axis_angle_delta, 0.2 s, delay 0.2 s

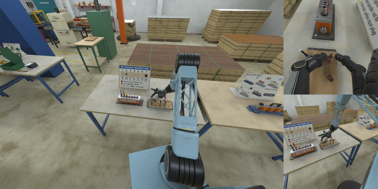R 757 -90 70, 26 67 -69, 95 -32 5, 22, tips 0 -23 176, 30 122 159, 0 22 178, -30 125 157. Camera 20 188 907, 69 -14 -71, -20 -98 0

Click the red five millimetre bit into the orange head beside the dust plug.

position: 0.0 -0.1 -1.1; rotation: -0.51 -0.43 -0.75 0.2; gripper: 1.6; thumb: 0.0 0.3 0.0; index: 0.0 0.3 -0.3; middle: 0.0 -0.2 0.1; ring: 0.0 0.1 0.0
